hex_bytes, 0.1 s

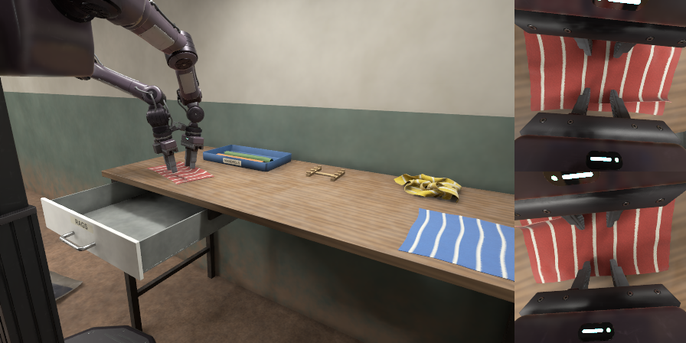R -278 328 1208, -13 99 -11, -63 0 78, 36. L -339 329 1157, 14 98 11, 62 0 -78, 37. Base. Camera 1202, 0 28 96, 100 0 0

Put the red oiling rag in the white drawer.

8007F8815800800800AB67FC8028118088017ECAA6800800800
